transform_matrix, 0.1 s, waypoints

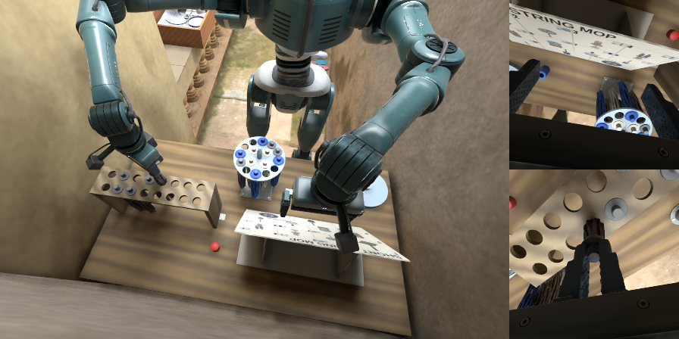R 510 -361 274, -1 1 -100, -44 -90 -1, 12. L 608 58 373, 0 1 -100, 1 -100 -1, 110. Base. Camera 778 -46 841, -48 -6 -87, -15 99 2
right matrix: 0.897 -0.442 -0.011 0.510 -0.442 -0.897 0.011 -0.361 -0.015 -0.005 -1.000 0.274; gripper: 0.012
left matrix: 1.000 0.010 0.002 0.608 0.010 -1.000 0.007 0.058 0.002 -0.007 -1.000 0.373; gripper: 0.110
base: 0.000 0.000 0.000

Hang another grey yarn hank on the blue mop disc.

right matrix: 0.897 -0.442 -0.015 0.509 -0.442 -0.897 0.011 -0.360 -0.018 -0.003 -1.000 0.332; gripper: 0.000
left matrix: 1.000 0.001 0.000 0.609 0.001 -1.000 0.000 0.059 0.000 0.000 -1.000 0.374
